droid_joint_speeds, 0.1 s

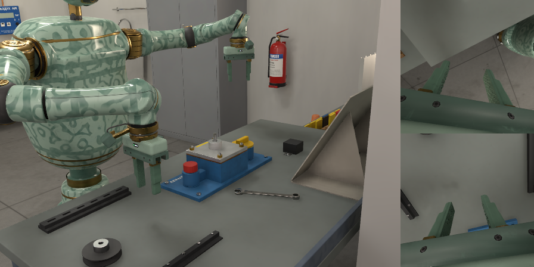R joints 84 45 -82 88 -133 107 112, 533 -271 91, 0 0 -100, -97 25 0, 48. L joints 89 80 -70 102 137 -128 18, 420 462 212, 0 0 -100, -77 -63 0, 60. Torso joints 331. Base. Camera 1091 -934 491, -50 81 -31, 86 51 -4

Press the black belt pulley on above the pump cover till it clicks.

[-0.02, 0.37, -0.04, -0.23, 0.10, -0.15, -0.64, 0.56, 0.00, 0.00, 0.00, 0.00, 0.00, 0.00, 0.00, 0.45, 0.000, 0.000, 0.000, 0.00]
